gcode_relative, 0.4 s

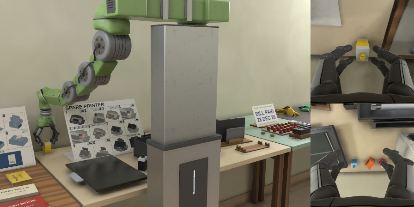R 467 -407 218, 0 0 -100, 0 100 0, 99, tips 19 -58 146, 18 58 146, -18 57 147, -18 -57 146. L 675 294 63, 10 0 -100, -3 100 0, 48, tips 18 32 146, 18 -32 147, -18 -32 146, -18 32 146. Base. Camera -1062 780 567, 81 -55 -17, -56 -83 0

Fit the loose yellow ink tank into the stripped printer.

T1 G91 G1 X0.0 Y0.0 Z0.0 A0.0 B0.0 C0.0 S99.1
T2 G91 G1 X-0.4 Y-0.3 Z0.8 A0.0 B0.0 C0.0 S40.9
T2 M100 (thumb) 0.0 -5.1 0.0
T2 M100 (index) 0.0 5.1 0.1
T2 M100 (middle) 0.0 5.2 0.1
T2 M100 (ring) 0.0 -5.1 0.1
